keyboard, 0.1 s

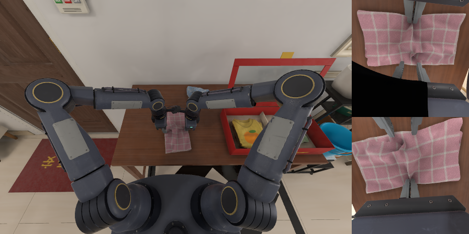R 60 636 377, -12 99 0, 0 0 100, 2. L -60 621 372, 12 99 0, 1 0 -100, 34. Base. Head 0 54. Camera 650, 0 81 58, 100 0 0

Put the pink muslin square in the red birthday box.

R> x2 L> s2 l1 z19
